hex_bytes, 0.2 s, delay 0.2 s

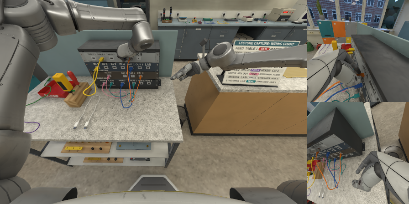R 110 328 472, -85 43 -30, 1 59 81, 11, tips 15 31 134, 17 70 135, 7 47 80, -11 43 71. L -152 286 613, -1 79 61, 100 0 2, 4, tips 16 -35 135, 17 -61 136, 7 -49 68, -11 -47 60. Base. Head 0 48. Camera 1410, 0 74 67, 100 0 0

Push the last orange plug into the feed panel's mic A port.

7FF7F3801800800800E2D8008008008008008008008008008008008006D071463E80076F807E5E7EF84D7FF7F37A18048017F882780080C823800800800800800
